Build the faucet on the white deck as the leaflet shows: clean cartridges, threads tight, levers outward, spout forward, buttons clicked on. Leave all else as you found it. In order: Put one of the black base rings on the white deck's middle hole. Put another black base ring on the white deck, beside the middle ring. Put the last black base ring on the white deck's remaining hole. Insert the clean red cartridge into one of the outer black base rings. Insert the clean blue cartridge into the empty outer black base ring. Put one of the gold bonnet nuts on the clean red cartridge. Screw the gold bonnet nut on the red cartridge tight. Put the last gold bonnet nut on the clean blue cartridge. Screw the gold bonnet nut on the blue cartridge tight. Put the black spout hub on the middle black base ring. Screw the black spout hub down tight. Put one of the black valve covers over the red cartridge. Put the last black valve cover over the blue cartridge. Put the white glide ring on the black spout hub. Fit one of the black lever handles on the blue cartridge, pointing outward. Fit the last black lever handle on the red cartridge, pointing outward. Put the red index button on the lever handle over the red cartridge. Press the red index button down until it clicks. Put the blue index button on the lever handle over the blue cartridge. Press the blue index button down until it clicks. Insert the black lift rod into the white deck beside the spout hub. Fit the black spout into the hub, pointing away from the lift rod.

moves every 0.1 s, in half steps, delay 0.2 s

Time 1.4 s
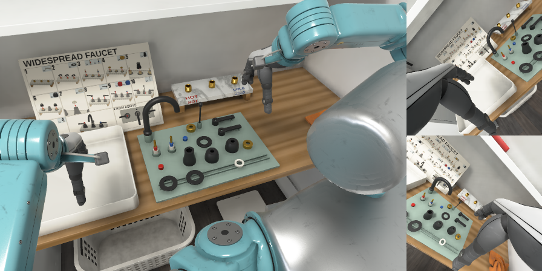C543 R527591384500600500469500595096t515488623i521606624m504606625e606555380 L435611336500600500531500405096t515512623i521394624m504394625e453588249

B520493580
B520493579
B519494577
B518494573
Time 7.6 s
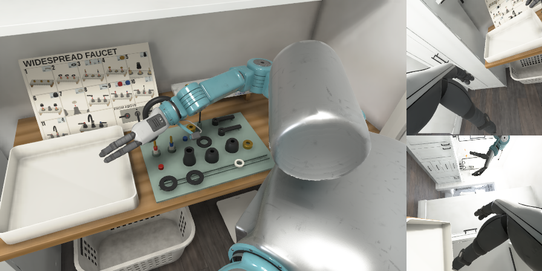C543 R450628373428569499459455421096t515488623i521606624m504606625e544614442 L431611268500600500582500442096t515512623i521394624m504394625e500588208

R588546562478546440500e546512519
R588538554484544446500e542508515
R584532547488540453500e537506512
R576526541491536459500e532504510
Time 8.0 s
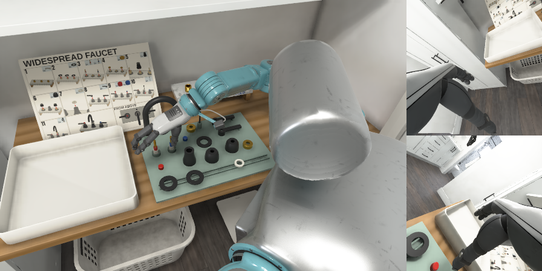C543 R469639387466594502419471450096t515488623i521606624m504606625e555618447 L431611268500600500582500442096t515512623i521394624m504394625e500588208

R566522534493530467500e530504508
R553516526496524473500e521502505
R539512518497516480500e514502503
R524506510500510489500e507500502
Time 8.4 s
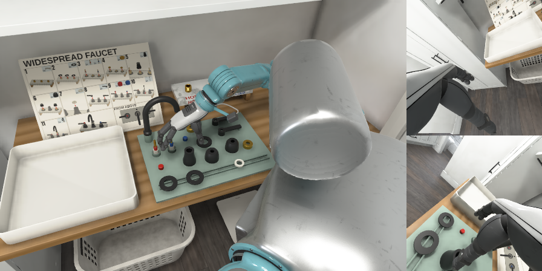C543 R486644395492600500404492473096t515488623i521606624m504606625e563619450 L431611268500600500582500442096t515512623i521394624m504394625e500588207

R510502504
R501500501500502497500
R500500500
R500500500
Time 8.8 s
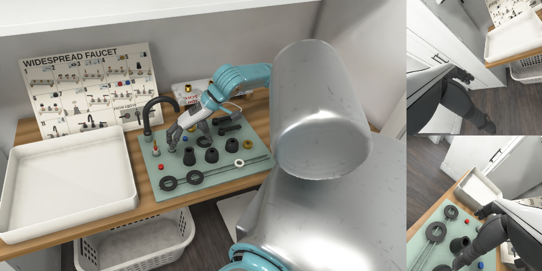C543 R491645397499600500402499480096t515488623i521606624m504606625e565620450 L431611268500600500582500442096t515512623i521394624m504394625e500588207

hold
Rm500497500
Ri498500500m500480498
Ri496500500m500453483
Ri495500500m502445459
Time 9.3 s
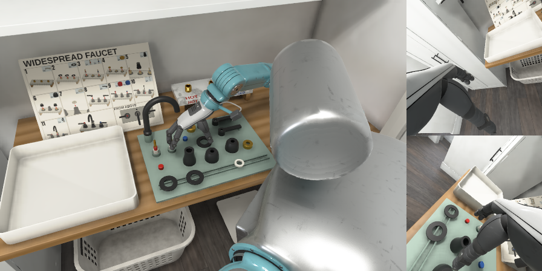C543 R491645397500600500402500480096t515488623i521606624m504604625e565619450 L431611268500600500582500442096t515512623i521394624m504394625e500588207

Rm502463455
Ri498500500m502486469
hold
Rm500499496
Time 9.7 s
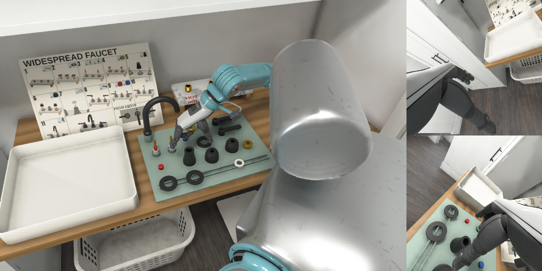C543 R491645397500600500402500480072t515488623i516604624m506545582e565619450 L431611268500600500582500442096t515512623i521394624m504394625e500588207

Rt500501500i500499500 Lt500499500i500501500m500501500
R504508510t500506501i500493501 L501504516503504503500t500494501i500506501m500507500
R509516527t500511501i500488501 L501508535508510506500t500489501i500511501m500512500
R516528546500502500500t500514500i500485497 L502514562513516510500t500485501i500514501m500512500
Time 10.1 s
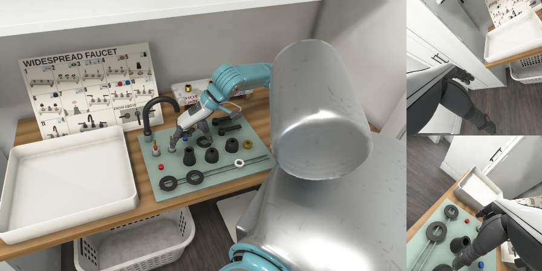C543 R491645398500600500402500480070t515489623i516604624m506543575e565619450 L431611268500600500582500442096t515511623i521396625m504395625e500588207

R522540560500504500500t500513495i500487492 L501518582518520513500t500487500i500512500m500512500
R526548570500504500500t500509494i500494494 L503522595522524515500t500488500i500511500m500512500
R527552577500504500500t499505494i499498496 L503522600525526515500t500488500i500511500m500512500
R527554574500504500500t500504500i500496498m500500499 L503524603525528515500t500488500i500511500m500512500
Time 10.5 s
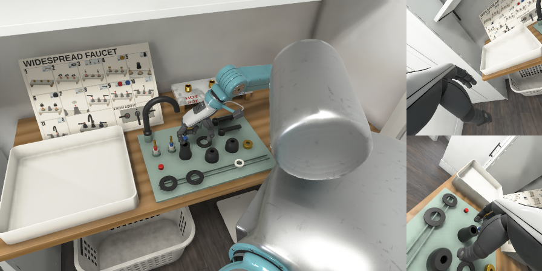C543 R494652408500600500402500482043t516506622i516585619m506543575e575622451 L431615283493599511574513433068t515495624i521412626m504410625e496591207

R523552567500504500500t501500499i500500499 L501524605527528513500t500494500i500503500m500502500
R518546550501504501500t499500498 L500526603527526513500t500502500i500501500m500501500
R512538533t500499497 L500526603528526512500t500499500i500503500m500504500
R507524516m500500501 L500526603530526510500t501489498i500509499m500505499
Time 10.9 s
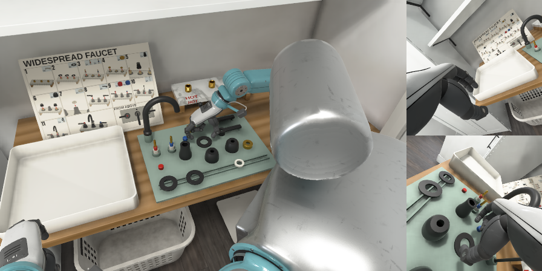C543 R500663423500600500401500484039t516509619i515583617m506543574e590623451 L431619305487594531557533425047t515483624i521422626m504421625e486596209

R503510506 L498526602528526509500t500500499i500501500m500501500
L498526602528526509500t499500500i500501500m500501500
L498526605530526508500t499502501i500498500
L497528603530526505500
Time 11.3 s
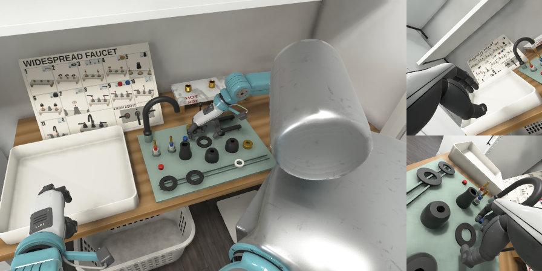C543 R501667426500600500401500485040t515509616i515585617m506543575e594624451 L431624328489585552539552424040t516480624i521426625m504424625e472603216

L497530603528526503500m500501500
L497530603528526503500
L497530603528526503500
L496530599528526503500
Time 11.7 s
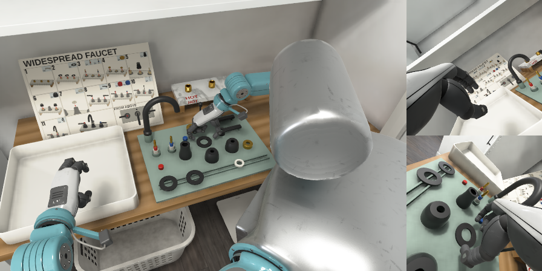C543 R501667426500600500401500485040t515509616i515585617m506543575e594624451 L431630351498572569523568430040t515481624i521425625m504425625e457616229

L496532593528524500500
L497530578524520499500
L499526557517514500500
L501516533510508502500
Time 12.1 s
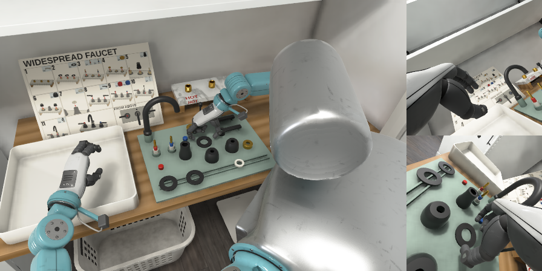C543 R501667426500600500401500485040t515509616i515585617m506543575e594624451 L430636372512556582511581442040t515481624i521425625m504426625e451641251

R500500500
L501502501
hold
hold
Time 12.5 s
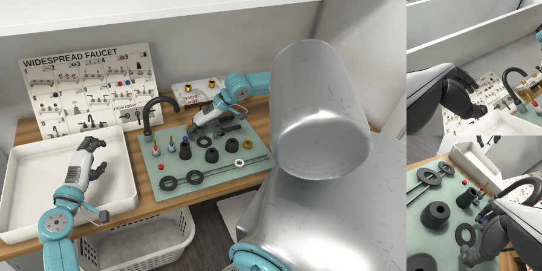C543 R501667426500600500401500485040t515509616i515585617m506543575e594624451 L431638378516551584508584447040t515481624i521425625m504426625e453652263

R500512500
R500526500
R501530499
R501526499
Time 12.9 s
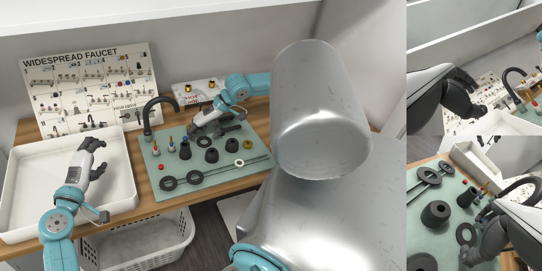C543 R501669426500600500401500485040t515509616i515585617m506543575e594624450 L431639378516551584508584447040t515481624i521425625m504426625e453652263

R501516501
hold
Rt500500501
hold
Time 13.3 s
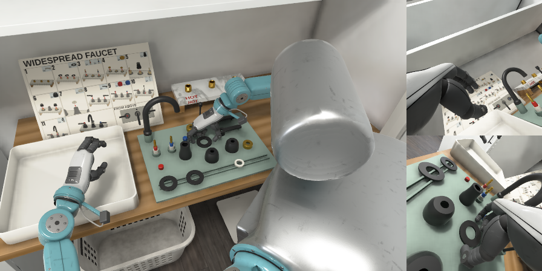C543 R501671425500600501401500485041t515509616i515585617m506543575e594626450 L431638377516551584508584447040t515481624i521425625m504426625e453652263

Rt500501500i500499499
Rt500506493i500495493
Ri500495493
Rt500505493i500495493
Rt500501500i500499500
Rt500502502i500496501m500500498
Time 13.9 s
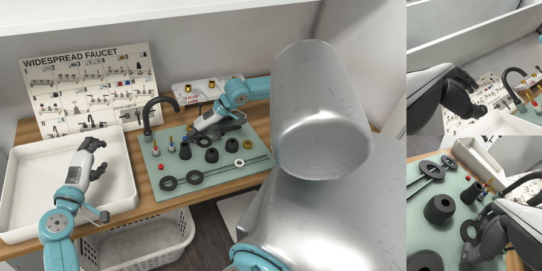C543 R501673426500600500401500485034t515513610i516580611m506543575e594626450 L431639378516551584508584447040t515481624i521425625m504426625e453652263

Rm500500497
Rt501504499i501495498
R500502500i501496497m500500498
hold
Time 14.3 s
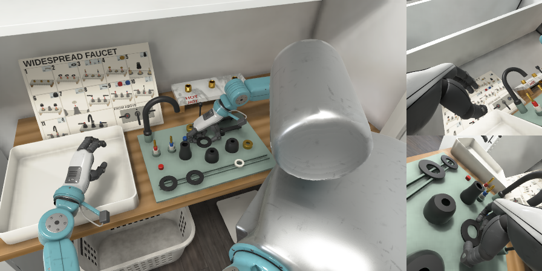C543 R501673426500600500401500485032t515514610i515579610m506543573e594626450 L431638377516551584508584447040t515481624i521425625m504426625e453652263

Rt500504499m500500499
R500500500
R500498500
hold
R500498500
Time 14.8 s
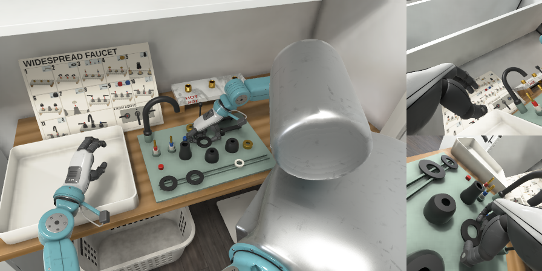C543 R501673426500600500401500485031t516515609i516578608m506543571e594626450 L431639378516551584508584447040t515481624i521425625m504426625e453652263

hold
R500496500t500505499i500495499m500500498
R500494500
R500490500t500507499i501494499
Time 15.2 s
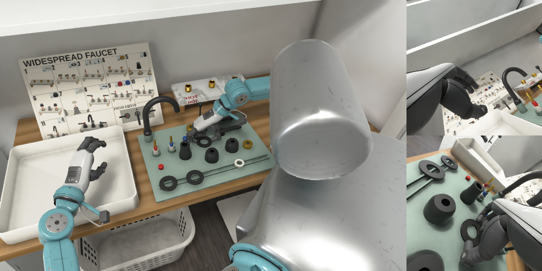C543 R501673426500600500401500485031t516515609i516578608m506543571e594626450 L431639378516551584508584447040t515481624i521425625m504426625e453652263

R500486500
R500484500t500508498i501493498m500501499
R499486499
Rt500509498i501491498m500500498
